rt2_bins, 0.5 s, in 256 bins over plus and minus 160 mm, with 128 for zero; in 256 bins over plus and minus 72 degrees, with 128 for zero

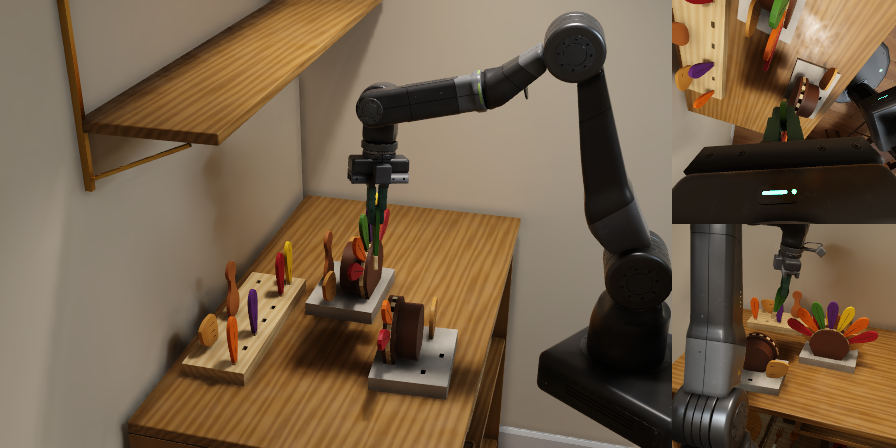R 465 283 283, -9 15 -99, -49 -87 -8, 7. Base. Camera -725 1341 1046, 70 -56 -44, -63 -77 -2

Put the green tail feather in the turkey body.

0 97 108 108 123 134 93 255 128 128 128
